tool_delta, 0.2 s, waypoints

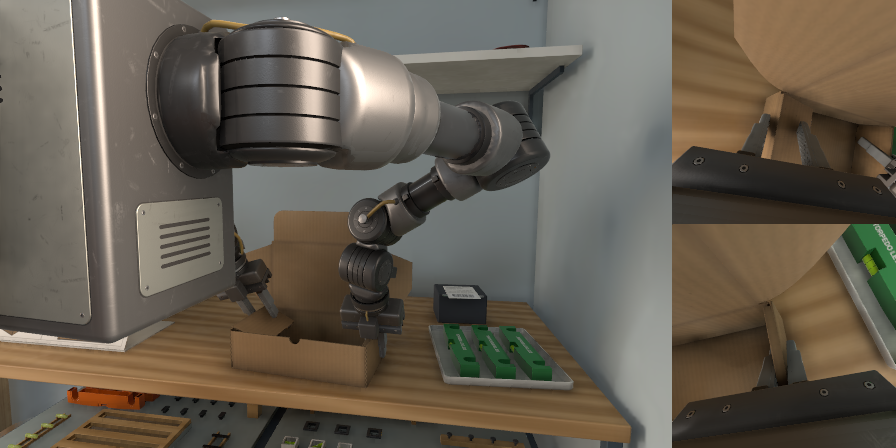R 81 335 825, 14 88 45, 95 0 -31, 9. L -156 286 904, 39 84 37, 91 -29 -30, 39. Base. Camera 365, 0 10 99, 100 0 0

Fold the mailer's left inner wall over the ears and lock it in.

R500499505500501501498 L488489525524500513482 B500500499
